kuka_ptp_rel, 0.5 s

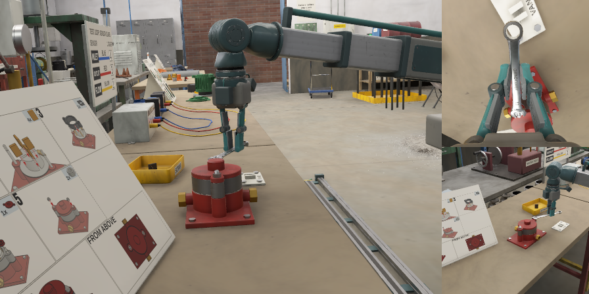R joints -18 99 136 136 -1 -99 -43, 743 216 99, 1 -1 -100, -87 49 -1, 12. Torso joints 522. Base. Camera 828 1254 302, -5 -98 -20, -100 7 -5

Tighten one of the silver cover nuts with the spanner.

PTP_REL {A1 -2.67, A2 0.25, A3 -7.4, A4 -7.4, A5 0.23, A6 0.02, A7 23.17}
GRIP(0.0)
